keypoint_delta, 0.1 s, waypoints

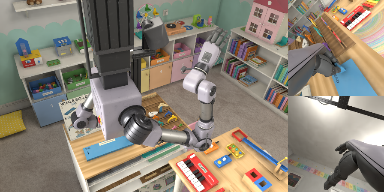R 330 479 960, 63 -4 78, -1 -100 -4, 96, tips 15 -12 123, 26 105 124, 5 106 125, -16 106 122, -40 102 103. L -76 1320 1157, -29 94 -17, -85 -34 -41, 1, tips 15 -38 125, 21 -54 126, 5 -55 125, -12 -43 55, -28 -41 50. Base. Camera 1388, 1 64 77, 100 -2 0

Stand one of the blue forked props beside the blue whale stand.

R500499500499502500501502500t500500500i500500500r500500500 L502500502504501502496499498t503480492i499512496m500508496r500501501l500501501 B500500500
